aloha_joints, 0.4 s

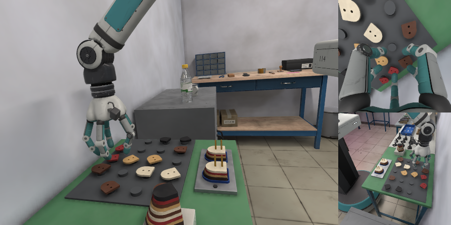R joints -3 57 76 0 48 16, 698 34 80, -2 0 -100, 98 -22 -2, 67, tips 0 -42 146, 39 -13 146, 24 33 146, -24 34 146, -39 -13 147. Torso joints 651. Base. Camera 417 496 303, 23 -94 -26, -97 -21 -9
[-0.052, 0.996, 1.322, 0.002, 0.837, 0.274, 0.42, 0.000, -0.042, 0.146, 0.039, -0.013, 0.146, 0.024, 0.033, 0.146, -0.024, 0.034, 0.146, -0.039, -0.013, 0.147, 0.651, 0.000, 0.000, 0.000]

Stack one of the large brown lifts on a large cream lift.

[-0.048, 1.202, 1.008, 0.004, 0.930, 0.326, 0.42, 0.000, -0.042, 0.146, 0.039, -0.013, 0.146, 0.024, 0.033, 0.146, -0.024, 0.034, 0.146, -0.039, -0.013, 0.146, 0.651, 0.000, 0.000, 0.000]
